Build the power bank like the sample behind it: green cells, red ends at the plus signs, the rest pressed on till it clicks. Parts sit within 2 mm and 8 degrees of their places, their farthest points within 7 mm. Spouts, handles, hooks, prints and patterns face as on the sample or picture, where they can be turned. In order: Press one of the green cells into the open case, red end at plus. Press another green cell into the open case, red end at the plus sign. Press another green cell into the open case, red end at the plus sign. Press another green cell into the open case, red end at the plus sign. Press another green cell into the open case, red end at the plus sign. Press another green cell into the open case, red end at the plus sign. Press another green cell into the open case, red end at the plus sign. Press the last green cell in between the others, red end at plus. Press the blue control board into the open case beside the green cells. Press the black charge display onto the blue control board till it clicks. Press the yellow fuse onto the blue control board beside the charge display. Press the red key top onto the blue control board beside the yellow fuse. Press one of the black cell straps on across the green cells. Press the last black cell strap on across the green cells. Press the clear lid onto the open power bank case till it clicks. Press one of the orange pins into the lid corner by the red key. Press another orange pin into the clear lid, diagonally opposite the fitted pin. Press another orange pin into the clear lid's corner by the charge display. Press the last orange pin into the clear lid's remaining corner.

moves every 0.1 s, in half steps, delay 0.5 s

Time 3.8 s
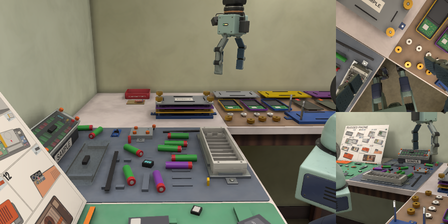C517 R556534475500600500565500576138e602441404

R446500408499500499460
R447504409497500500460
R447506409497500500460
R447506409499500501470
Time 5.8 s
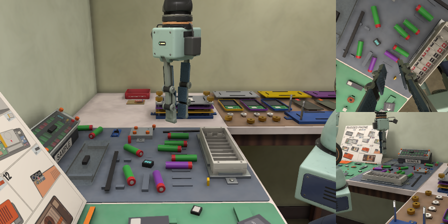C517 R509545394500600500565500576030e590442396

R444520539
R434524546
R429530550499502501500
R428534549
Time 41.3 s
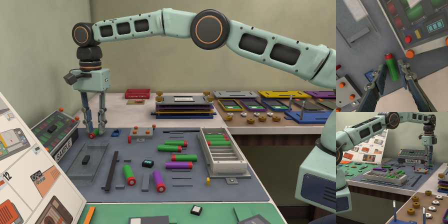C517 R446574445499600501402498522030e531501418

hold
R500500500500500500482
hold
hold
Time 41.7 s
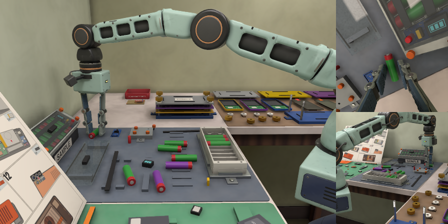C517 R446575445498600501402498522030e531501418

hold
hold
hold
R500496500500500500494
R501482501500502500500
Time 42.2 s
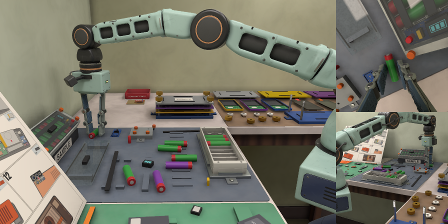C517 R446575445498600501402498521023e531501418

R507466499500504500500
R526464489500512500500
R549470482500522500500
R566472476500528500500
R581476470499534499500
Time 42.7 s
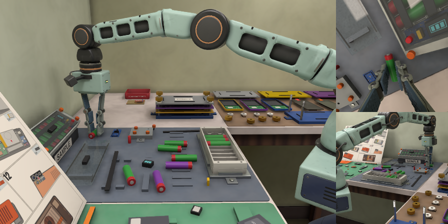C517 R446575445498600501402498521017e531501418

R593482464499538499500e567402464
R596486464499538499500e568414461
R596488464497538497500e566428465
R599490465499540496500
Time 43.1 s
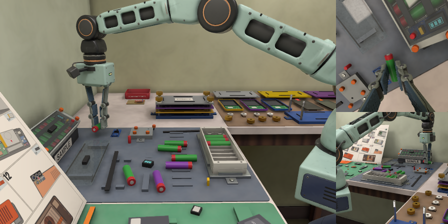C517 R451568443498600501405498530017e536488417

R599490465499540496500
R596490464497538497500
R596492464497538497500
R596494464499538496500
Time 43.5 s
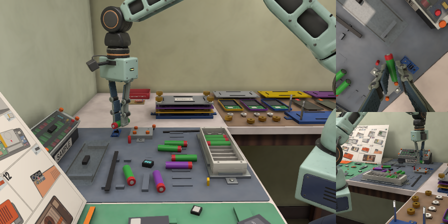C517 R470563436497600501416497555017e551465409

R596496464500538497500
R594496466500538497500
R594498466500538497500
R596500464497538497500
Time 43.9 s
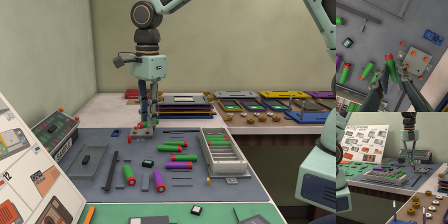C517 R492561429498600501437498578017e568452402

R591502466499536499500
R583508471500534497500
R563514476500528497500
R539520486499518499500
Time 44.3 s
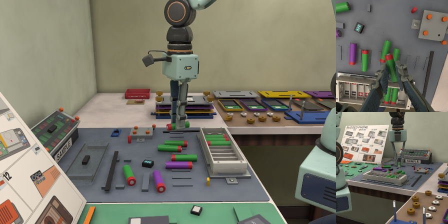C517 R513560421499600501462499593017e585444396

R519520493499508499500
hold
R500502500
R500500500
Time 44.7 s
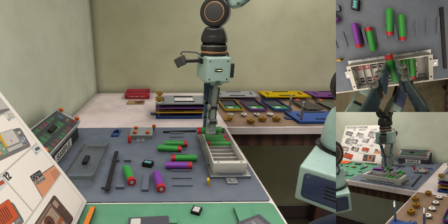C517 R531560414499600501486499599017e603440393

hold
R500504500
R500514500
R500520500
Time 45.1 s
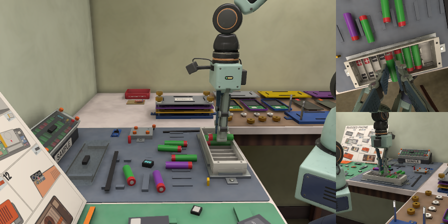C517 R538564412500600500498500600017e605440393

R500520500
R500514500
hold
hold
R500500500500500500510
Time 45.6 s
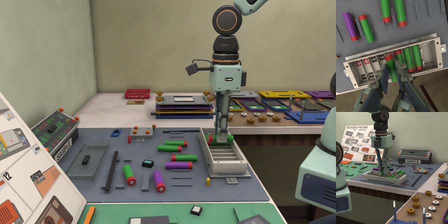C517 R538566412500600500498500600017e604440393

R500500500500500500506
hold
R500502500
R500500500
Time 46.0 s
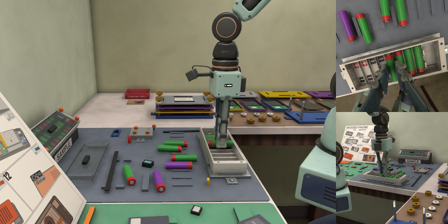C517 R539569412500600500498500600017e602440393

R500488500
R500474500
R500478500
hold
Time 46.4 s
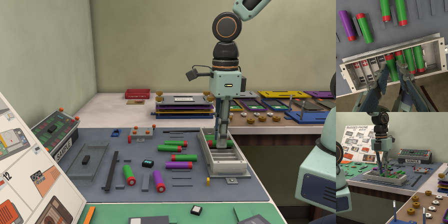C517 R539569412500600500498500600023e602440393

hold
hold
R500500500500500500477
hold
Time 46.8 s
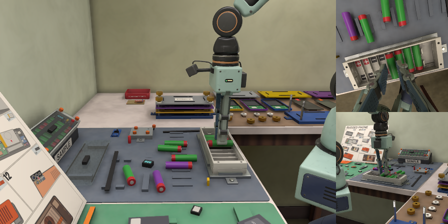C517 R539565412499600500498500600023e604440393

hold
hold
hold
hold
R500502500
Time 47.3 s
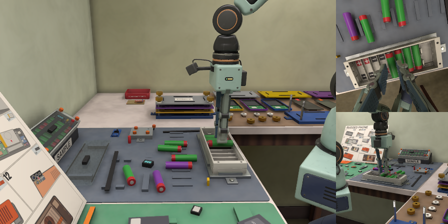C517 R539565412500600500498500600023e605440393

R500510500
R500518500
R500524500
R500526500
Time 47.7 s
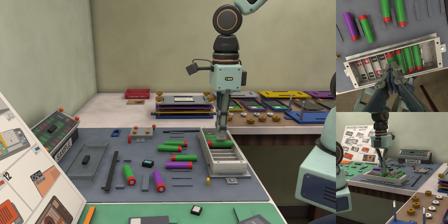C517 R539565412500600500498500600000e605440393

R500526500
R500526500
R500520500
R501512501
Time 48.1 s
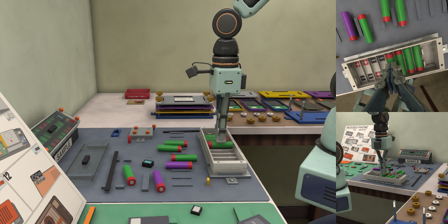C517 R538567412500600500498500600000e603440393

R503510500
hold
hold
R500488500499496499500
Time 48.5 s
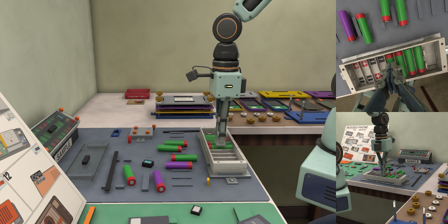C517 R538569412499600500498500600000e601440393

R494470503499486499500
R474464511500460500500
R457472519500436500500
R446482524500424500500
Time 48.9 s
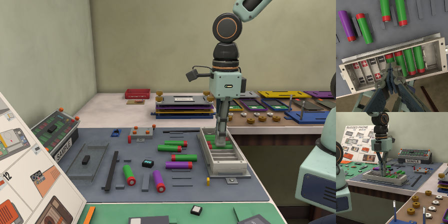C517 R538569412499600500498500600000e602440393

R444488523500422500500
R444492523500422500500
R444494525501422501500
R444496525501424501500
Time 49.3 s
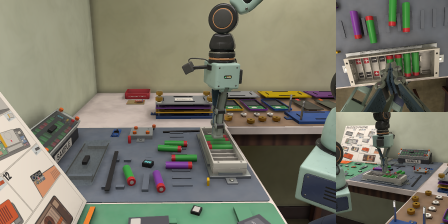C517 R535563413499600500477500597000e603440393

R446498524500424500500
R450506520500428500500
R457510519500436503500e462514509
R476508512501462501500
